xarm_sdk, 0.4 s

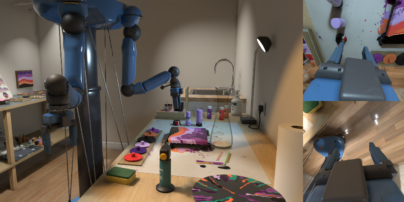R 363 -499 132, 0 0 -100, 1 -100 0, 94. L 319 384 148, 9 7 -99, 27 -96 -4, 60. Base. Camera 1138 -967 426, -60 78 -15, 79 61 -1
right.set_servo_cartesian([363.1, -498.7, 131.8, -180.0, -0.1, 0.3])
right.set_gripper_position(850)
left.set_servo_cartesian([318.7, 383.9, 147.7, -177.5, -6.3, 15.3])
left.set_gripper_position(544)
base.move(0.0, 0.0, 0.0)

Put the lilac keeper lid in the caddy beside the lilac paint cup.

right.set_servo_cartesian([363.2, -498.5, 131.8, -179.9, -0.2, 0.3])
left.set_servo_cartesian([338.5, 283.7, 134.5, -179.2, -5.0, 0.9])
base.move(0.1, 0.2, 0.0)
